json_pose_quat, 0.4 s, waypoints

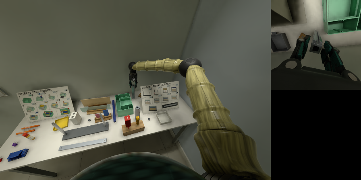R 912 -98 195, -1 0 -100, 31 95 0, 46. Base. Camera 134 -12 826, 74 -10 -66, -14 -99 0
{"arm": {"position": [0.912, -0.098, 0.195], "rotation": [0.004, -0.156, -0.988, 0.001], "gripper": 0.046}, "base": [0.000, 0.000, 0.000]}

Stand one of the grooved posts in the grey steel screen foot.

{"arm": {"position": [0.912, -0.099, 0.183], "rotation": [0.002, -0.156, -0.988, 0.000]}}
